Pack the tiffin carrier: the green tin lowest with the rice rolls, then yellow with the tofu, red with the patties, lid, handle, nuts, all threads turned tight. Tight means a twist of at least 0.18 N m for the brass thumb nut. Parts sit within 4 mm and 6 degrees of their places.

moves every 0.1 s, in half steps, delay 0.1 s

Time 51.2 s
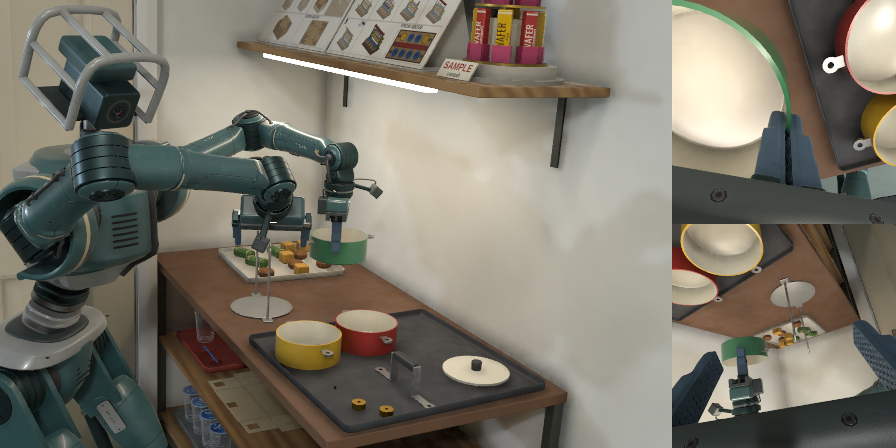C514 R476604632494569572400500491110e423555543 L505631714500600500506500400002e449576766

L455482518500436502500
L455482518500436502500
L454482520502436500500
L454482520502438500500
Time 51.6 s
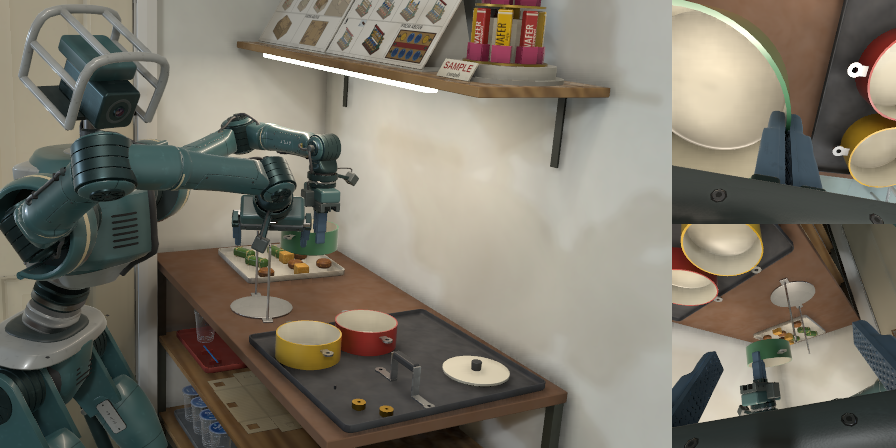C514 R476604632494569572400500491110e423556543 L496628718500600499551499414002e442579772

L454482520502438500500
L455484518501438502500
L459488517500444502500
L463498516500452502500
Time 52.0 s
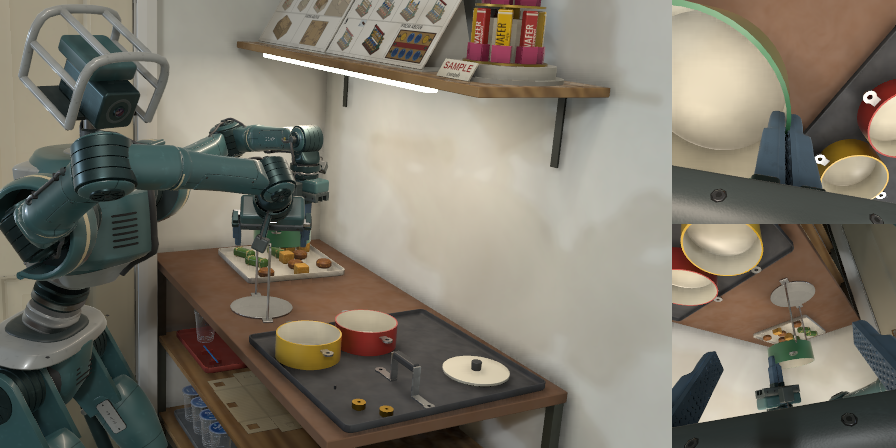C514 R476604632494569572400500491110e423556543 L486624722500600500584500446002e435585777

L473516510502466500500
L485528504502478500500
L493522502
L498508501500498502500
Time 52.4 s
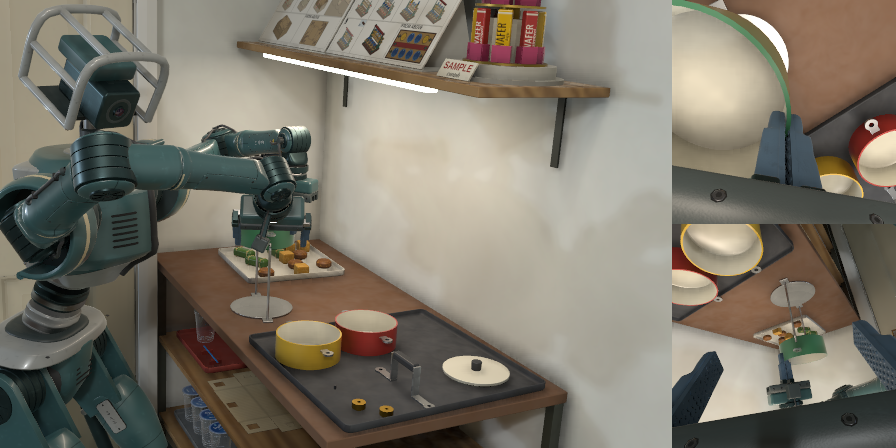C514 R476604632494569572400500491110e423556543 L481628724500600500594500467002e431589779

hold
hold
L500502498
L499504496502498500500
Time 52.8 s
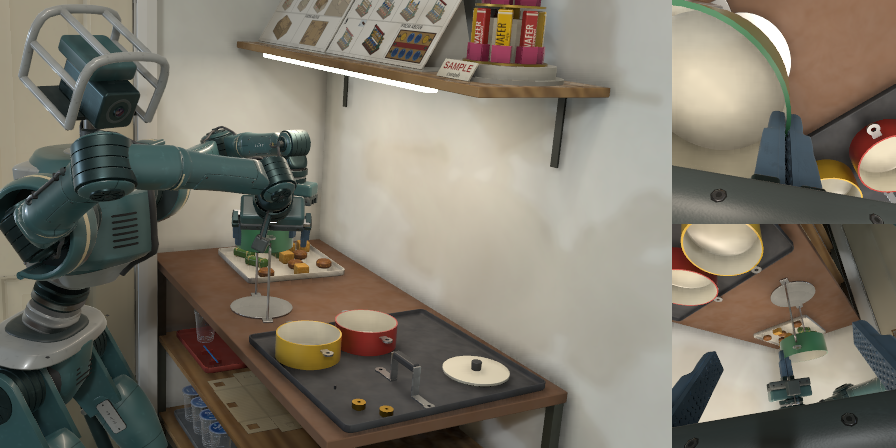C514 R476604632494569572400500491110e423555543 L481629724500600500594500467002e431589779

L498506493
L499508496
L500510500
L500510500
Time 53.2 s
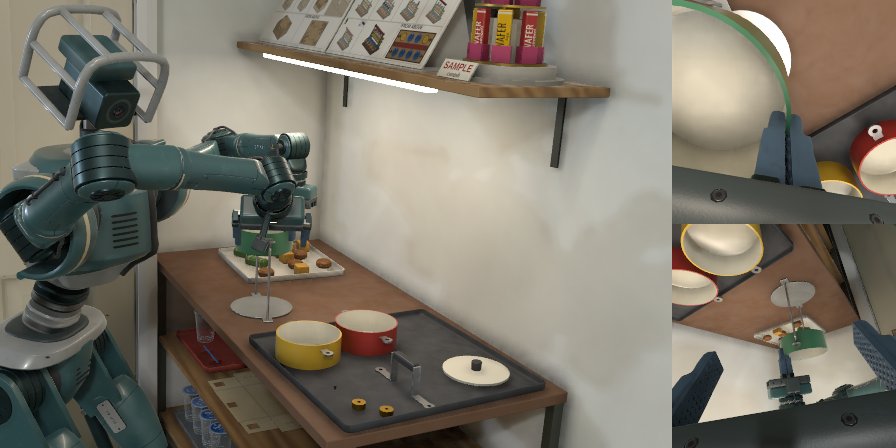C514 R476604632494569572400500491110e423555543 L481631723500600501595500468002e432589778

L498510500
L498510500
L500508500
hold
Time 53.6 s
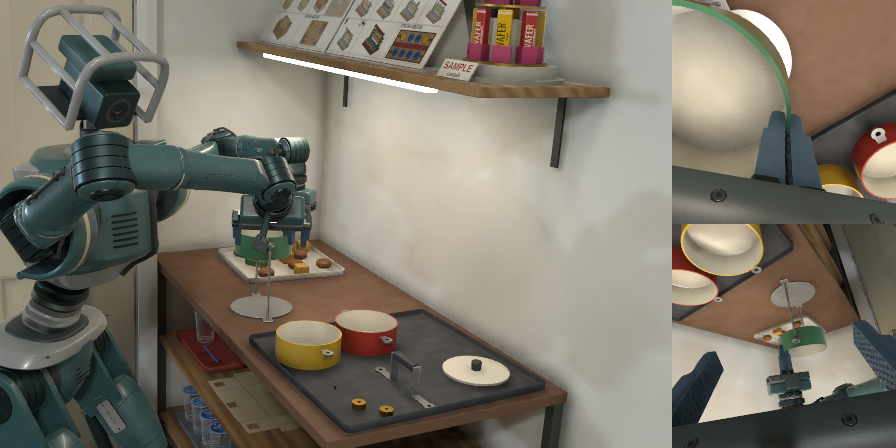C514 R476604632494569572400500491110e423555543 L481633723500600501595500467002e431589779

L500500500
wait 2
L500526500
L500554500
L498574500
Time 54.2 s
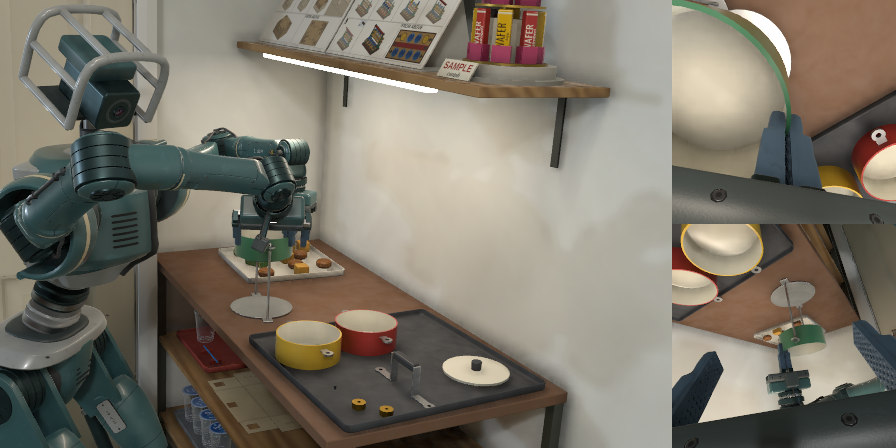C514 R476604632494569572400500491110e423555543 L481637723500600501595500467002e431591779

L498580500
L498582500
L498578500
L500566500
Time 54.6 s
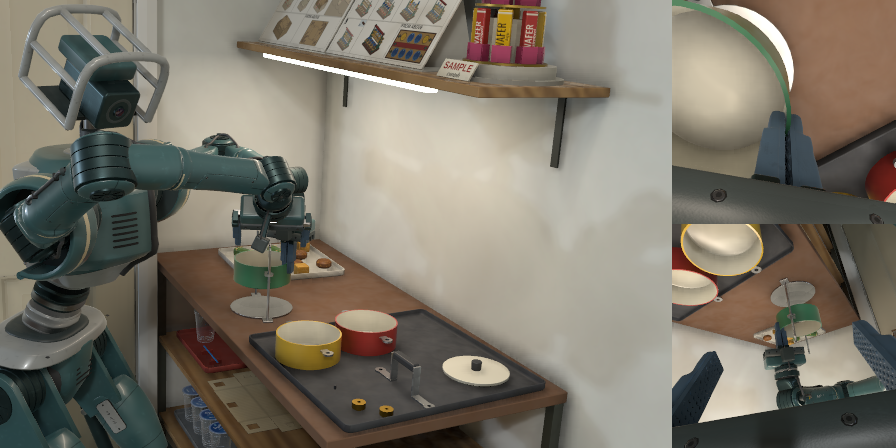C514 R476604632494569572400500491110e423555543 L481654723500600501595500467002e431593779

L500552500500498502500
L500538500
L500526500500500500514
L498514500
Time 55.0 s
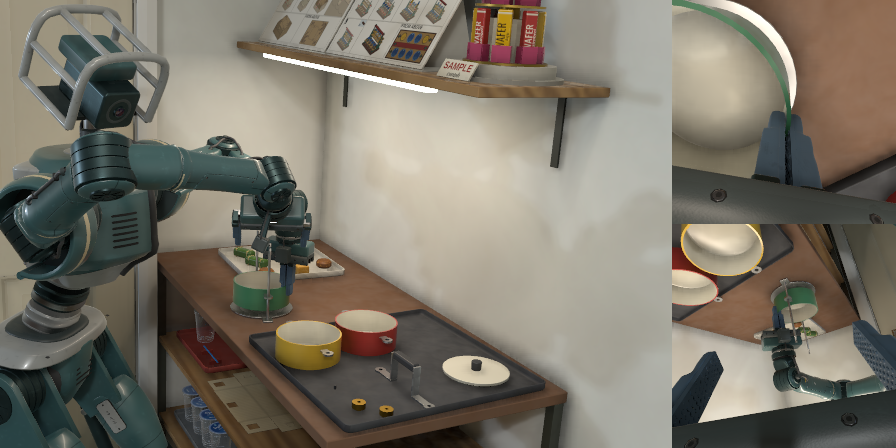C514 R476604632494569572400500491110e423555543 L481665723500600500595501468002e433593778

hold
hold
hold
hold
L502470500
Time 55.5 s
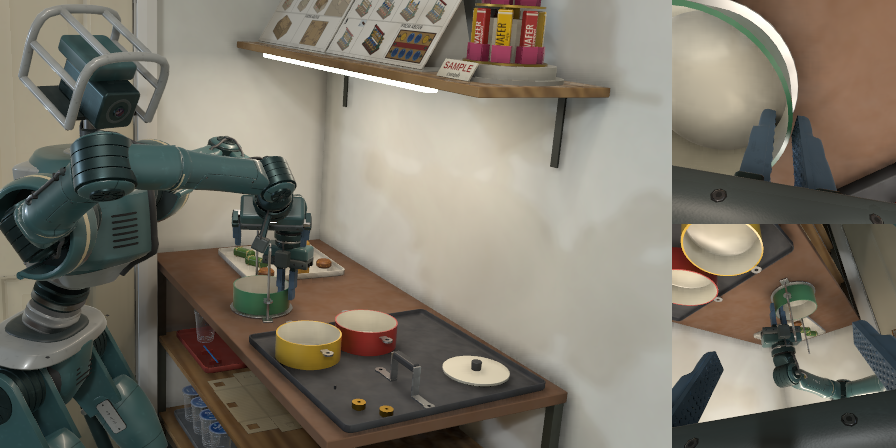C514 R476604632494569572400500491110e423555543 L480666723500600501595500468016e433593778

L502438500500500500540
L500412500500500500540
L500400500500500500540
L500396500500500500540
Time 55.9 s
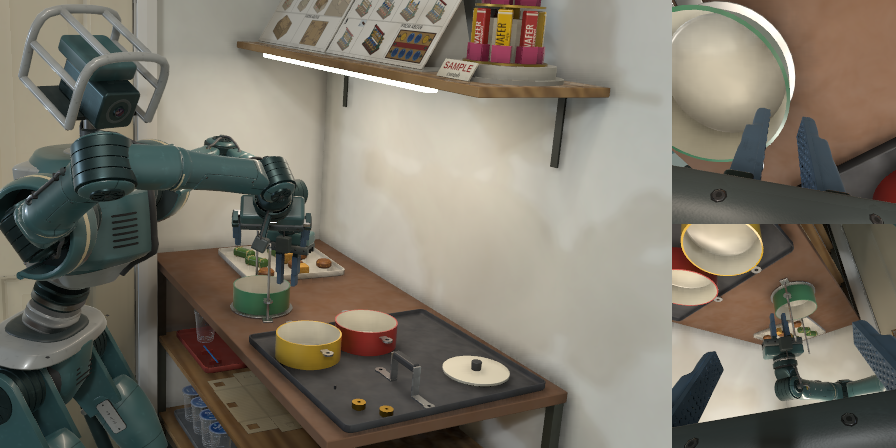C514 R476604632494569572400500491110e423556543 L481652723500600500595500468034e430593779

L500396502500500500539
L497398512
L491404527500502502500
L480428555497504503500
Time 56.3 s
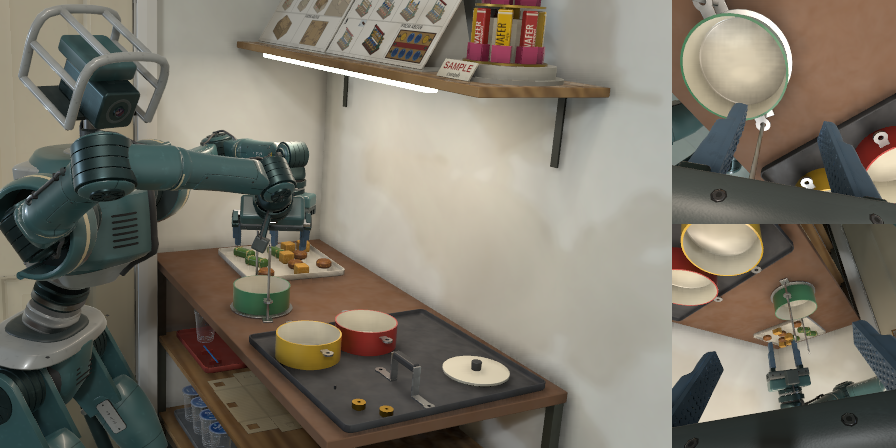C514 R476604632494569572400500491110e423556543 L480630725500600500595500468070e430591779

L473458578497506503500
L468492591497508503500
L467518595495508503500
L467532595495508503500e420546509
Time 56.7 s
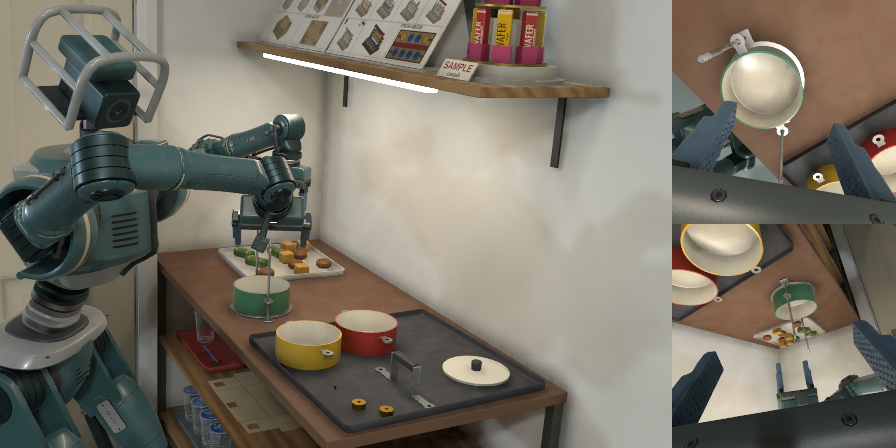C514 R476604632494569572400500491110e423556543 L474623742498600497593501463077e417600782

L467536595497506503500e423530504
L467538593497506503500e421514501
L467538593495508503500e426500498
L467536593495508503500e431482497
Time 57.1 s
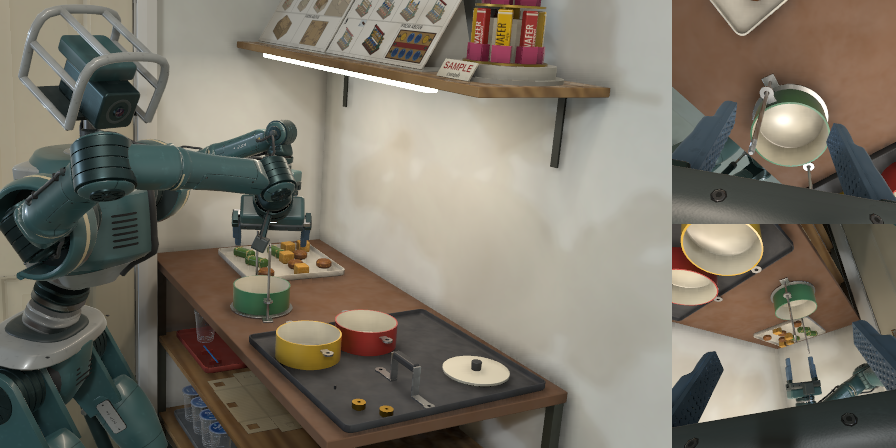C514 R476604632494569572400500491110e423556543 L467630762496600493591501458077e400604783

L467536595498506501500e439470496
L465534592498506501500e450466494
Re501494502 L465536592496508501500e458456494
Re499498504 L467538593496508501500e472452495
